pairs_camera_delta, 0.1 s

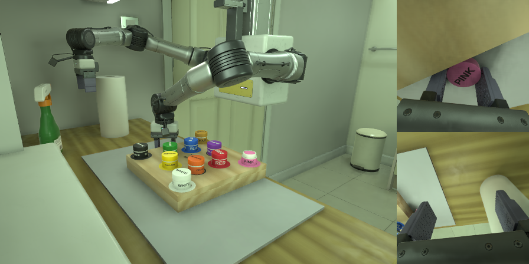R -423 -170 985, -1 96 29, -59 -24 77, 94. L -123 62 969, -1 96 29, -100 -2 4, 45. Base. Camera 366, 1 -96 -29

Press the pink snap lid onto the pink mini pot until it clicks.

R: position x=+0 y=+0 z=+0 | L: position x=+0 y=-15 z=-5 grip=-9
